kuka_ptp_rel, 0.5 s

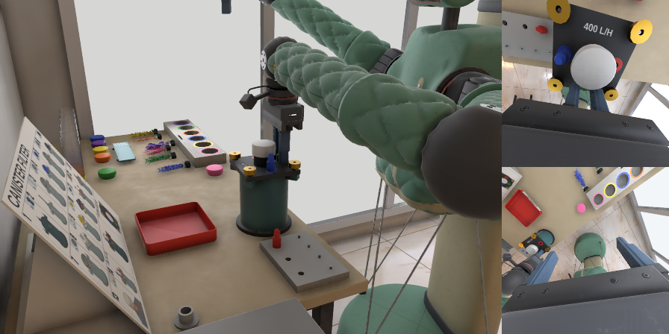R joints 127 41 -89 107 -55 105 -104, 609 -122 459, 0 0 -100, -9 -100 0, 110. L joints 102 57 -87 137 104 -94 93, 516 194 159, 0 0 -100, 22 -98 0, 18. Torso joints 466. Base. Camera 674 1056 481, -10 -92 -37, -99 11 -1

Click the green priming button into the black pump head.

L: PTP_REL {A1 0.02, A2 0.07, A3 0.10, A4 0.01, A5 0.06, A6 0.08, A7 -0.10}
L: GRIP(32.1)
